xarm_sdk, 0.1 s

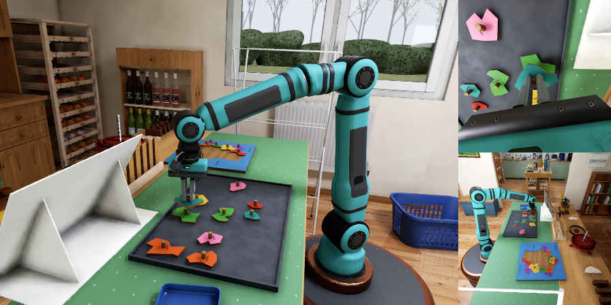R 608 286 81, 0 0 -100, 99 13 0, 10. Camera 349 1089 527, 16 -93 -33, -98 -18 4
arm.set_servo_cartesian([607.9, 285.6, 81.1, 179.8, -0.1, 97.4])
arm.set_gripper_position(79)

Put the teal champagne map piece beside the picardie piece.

arm.set_servo_cartesian([604.3, 218.2, 82.9, 179.9, -0.1, 97.9])
arm.set_gripper_position(2)
